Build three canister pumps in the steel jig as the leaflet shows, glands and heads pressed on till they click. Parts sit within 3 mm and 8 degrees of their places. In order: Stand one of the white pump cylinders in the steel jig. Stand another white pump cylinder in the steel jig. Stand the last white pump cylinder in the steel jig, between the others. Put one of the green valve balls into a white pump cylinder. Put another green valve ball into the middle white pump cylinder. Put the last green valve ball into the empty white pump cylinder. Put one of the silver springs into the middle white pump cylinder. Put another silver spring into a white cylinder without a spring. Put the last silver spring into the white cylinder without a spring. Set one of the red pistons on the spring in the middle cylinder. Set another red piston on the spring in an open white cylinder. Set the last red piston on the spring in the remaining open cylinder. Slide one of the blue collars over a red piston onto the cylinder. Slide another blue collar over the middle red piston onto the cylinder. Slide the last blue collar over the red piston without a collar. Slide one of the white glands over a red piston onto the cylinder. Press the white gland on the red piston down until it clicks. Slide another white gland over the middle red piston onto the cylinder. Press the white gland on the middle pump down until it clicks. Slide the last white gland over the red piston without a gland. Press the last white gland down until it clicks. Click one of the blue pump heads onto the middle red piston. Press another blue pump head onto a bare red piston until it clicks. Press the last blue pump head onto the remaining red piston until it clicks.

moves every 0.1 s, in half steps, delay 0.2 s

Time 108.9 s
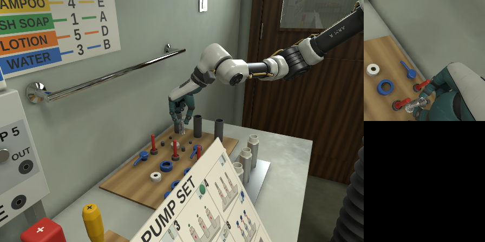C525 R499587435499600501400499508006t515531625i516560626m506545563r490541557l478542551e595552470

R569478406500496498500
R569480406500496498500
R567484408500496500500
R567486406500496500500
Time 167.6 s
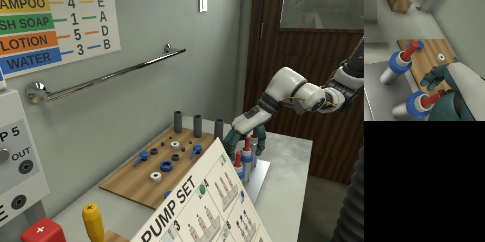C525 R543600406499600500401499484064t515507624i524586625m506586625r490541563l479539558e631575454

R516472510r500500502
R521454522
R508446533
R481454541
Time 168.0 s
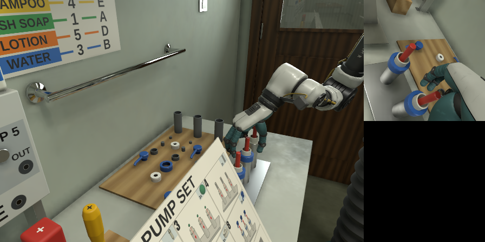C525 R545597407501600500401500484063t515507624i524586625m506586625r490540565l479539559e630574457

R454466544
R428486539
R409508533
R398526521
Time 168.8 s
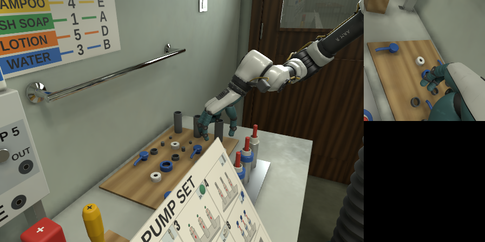C525 R523593421501600499401501484063t515507624i524586625m506586625r490540566l479539559e608556477

R402554510
R403556508
R408558505
R423554503
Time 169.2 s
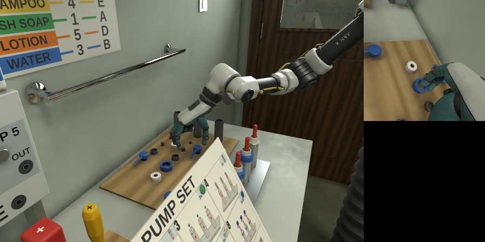C525 R503603424501600499401501484063t515507624i524586625m506586625r490540566l479539559e600561462

R440548499
R466536497
R484522496
R499510496501500502500
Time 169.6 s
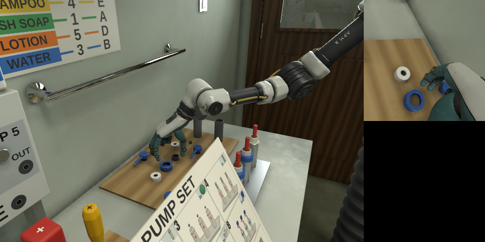C525 R487614425502600499401501484063t515507624i524586625m506586625r490540566l479539559e589559445

hold
R502498499
R502498499
hold
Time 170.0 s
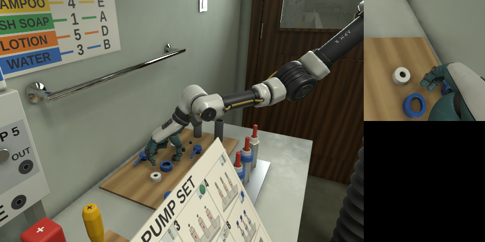C525 R484617425501600500401501484063t515507624i524586625m506586625r490540566l479539559e587558442

hold
hold
R506494501
hold
hold
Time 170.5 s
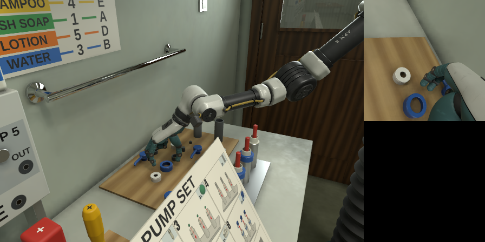C525 R484617425500600500401500484063t515507624i524586625m506586625r490540566l479539559e587558441

hold
R502504499t500506500i500495500m500495500
R500512498
R500518498i500495500m500495500
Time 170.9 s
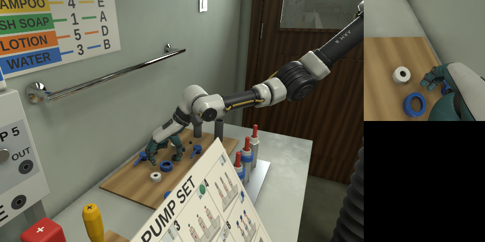C525 R484617425500600500401500484063t515507624i524586625m506586625r490540566l479539559e587559442

R502514499t500505500i500495500m500495500
R502510499501500502500i500495500m500495500
R502506500t500504500i500495500m500495500
R502502500t500504500i500495500m500495500
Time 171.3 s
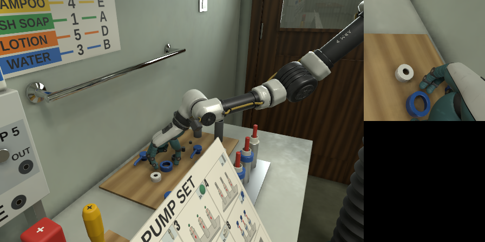C525 R484621425501600500401501484050t515514624i524579625m506579625r490540566l479539559e587558440

Rt500504500i500495500m500495500
Rt500504500i500495500m500495500
Rt500504500i500495500m500495500
Rt500499500i499500500m500495500
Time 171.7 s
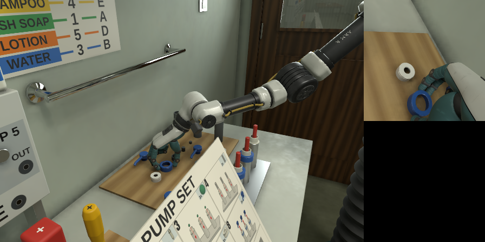C525 R484622425500600500401500484039t515519624i524573625m506573625r490540566l479539559e587559439

Rt501503500i499499500m500499500
Rt501508499i499497499m500498499r500500498l500500499
R504490499500502500500t501512498i500495499m500498499r500500497l501500497
R508478500498508500500t500509499i500496499
R518460501498512500500t500509499i500495499m500496499r500500497
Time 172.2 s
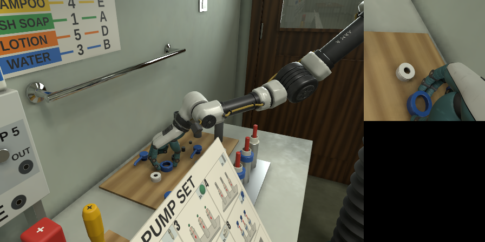C525 R484622425500600500401500484037t515519624i523571625m506571625r490540565l479539559e587559439

R535444501500516500500i499494499r500500497l501500497
R558434500500518500500
R577428499500520498500t501510498m500495498r499500497
R587426499500520498500t501512498i499494499r499500497l500500498
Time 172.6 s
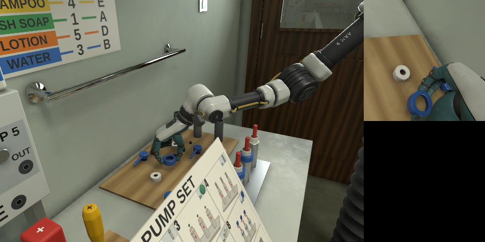C525 R488614425500600500400500493036t515520625i524571625m506571625r491540561l479539555e590561444

R591428499500518498500
R593434499500518500500m500495499r500501498l500501498
R595436500500518498500r500501498
R598436498500520498500
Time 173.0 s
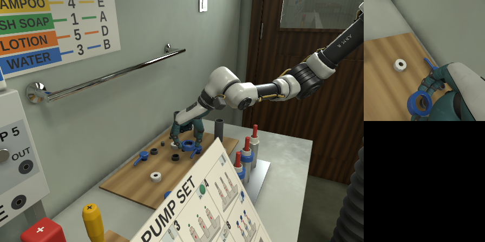C525 R505601425500600500400500506036t515520624i523571625m506570625r490540558l479539553e601563458

R598438498500520498500r500501499l500501499
R598444498500518498500
R598446498500518498500
R602450497500518498500r500502499l500501499
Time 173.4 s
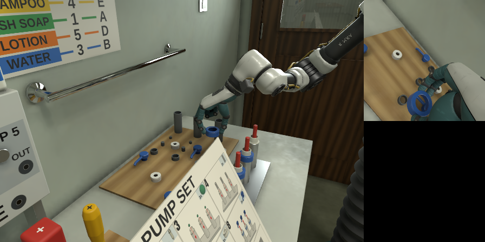C525 R524589425499600500402499519036t515520624i523571625m506570625r490541557l479540551e608561470

R606456498500520498500
R598470498501518496500
R583486497501516496500
R559502494500512498500
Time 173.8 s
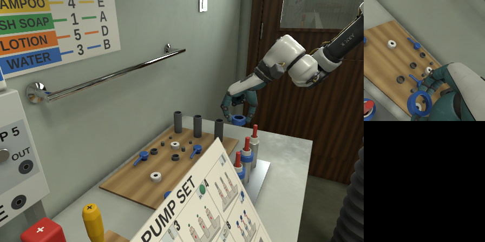C525 R544580426499600500405499532036t515520624i523571625m506570625r490543556l478542550e615561475

R532512496500508498500
R511512497500506498500
hold
R501500496
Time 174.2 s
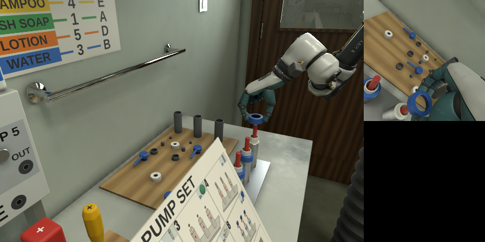C525 R554581425500600500408500539036t515520624i523571625m506570625r490543556l478542550e626569468

hold
hold
hold
R501498496
R498500493
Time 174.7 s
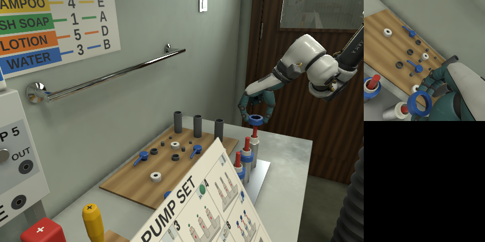C525 R554581425500600500408500540036t515520624i523571625m506570625r490543556l478542550e627570466

hold
hold
hold
R504506499
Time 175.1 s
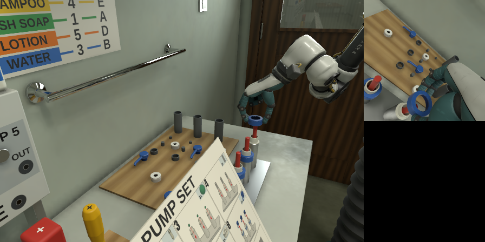C525 R553581425500600500408500540036t515520624i523571625m506570625r490543556l478542550e627570465

R507514498
R505524497
R501530496
R500540498
R500550498
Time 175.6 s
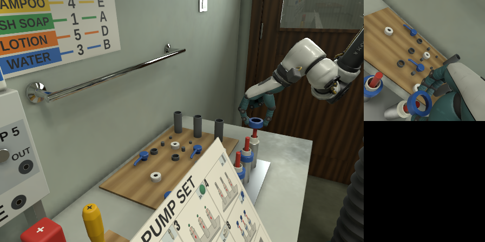C525 R554584425501600500408501540036t515520624i523571625m506570625r490543556l478542550e630571464

R503550497
R501548496
R500536498
R500528498
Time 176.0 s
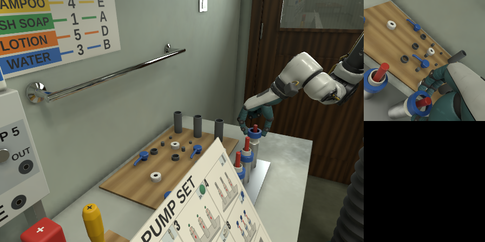C525 R554594425501600500408501540036t515520624i523571625m506570625r490543556l478542550e636572463

R500516498
R500508498
hold
hold
